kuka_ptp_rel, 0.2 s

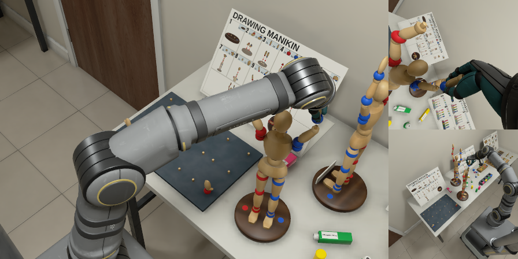R joints 23 5 0 81 26 56 -58, 524 -120 1252, 19 -19 -96, 91 41 10, 7, tips 13 26 104, 21 47 106, 5 44 104. Torso joints 591. Base. Camera -60 -376 1885, 45 47 -76, 71 -70 -1

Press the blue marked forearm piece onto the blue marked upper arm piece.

PTP_REL {A1 0.16, A2 0.09, A3 -0.07, A4 0.31, A5 0.50, A6 -0.17, A7 -0.62}
GRIP(0.0)
SET_thumb({thumb_x -0.5, thumb_y -1.8, thumb_z 1.5})
